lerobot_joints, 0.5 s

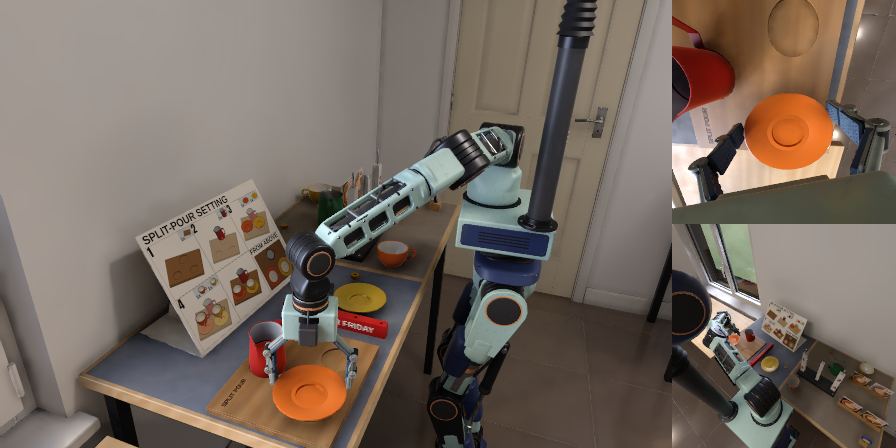R joints -82 77 -44 49 46 68 123, 311 610 59, 1 -1 -100, -97 -26 -1, 130. Torso joints 439. Base. Camera 38 1292 734, 29 -86 -42, -95 -32 1
{"j1.pos": -82.1, "j2.pos": 77.3, "j3.pos": -44.4, "j4.pos": 48.5, "j5.pos": 46.4, "j6.pos": 68.0, "j7.pos": 122.9, "grip.pos": 94, "t1.pos": 439.0, "forward.pos": 0.0, "left.pos": 0.0, "turn_left.pos": 0.0}

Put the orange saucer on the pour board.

{"j1.pos": -81.8, "j2.pos": 78.2, "j3.pos": -43.8, "j4.pos": 48.5, "j5.pos": 46.7, "j6.pos": 66.8, "j7.pos": 122.6, "grip.pos": 80, "t1.pos": 439.1, "forward.pos": 0.0, "left.pos": 0.0, "turn_left.pos": 0.0}
